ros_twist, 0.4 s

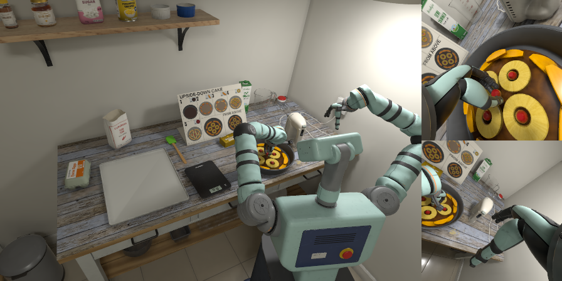R 470 -200 341, 0 0 -100, 100 0 0, 81, tips 13 -10 103, 18 89 104, 3 90 105. L 603 4 39, -13 -1 -99, -99 -8 13, 15, tips 13 -25 105, 20 -52 105, 6 -53 106. Base. Camera -413 463 964, 78 -10 -62, -10 -99 4

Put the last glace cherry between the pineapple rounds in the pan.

right_twist: {linear: {x: 0.000, y: 0.001, z: 0.000}, angular: {x: 0.00, y: 0.00, z: 0.00}}
right_gripper: {position: 0.081}
right_thumb: {thumb_x: 0.000, thumb_y: 0.000, thumb_z: 0.000}
right_index: {index_x: 0.000, index_y: 0.000, index_z: 0.000}
right_middle: {middle_x: 0.000, middle_y: 0.000, middle_z: 0.000}
left_twist: {linear: {x: 0.000, y: -0.001, z: -0.020}, angular: {x: 0.00, y: 0.00, z: 0.00}}
left_gripper: {position: 0.013}
left_thumb: {thumb_x: 0.000, thumb_y: 0.000, thumb_z: 0.000}
left_index: {index_x: 0.000, index_y: 0.000, index_z: 0.000}
left_middle: {middle_x: 0.000, middle_y: 0.000, middle_z: 0.000}
cmd_vel: {linear: {x: 0.000, y: 0.000}, angular: {z: 0.000}}
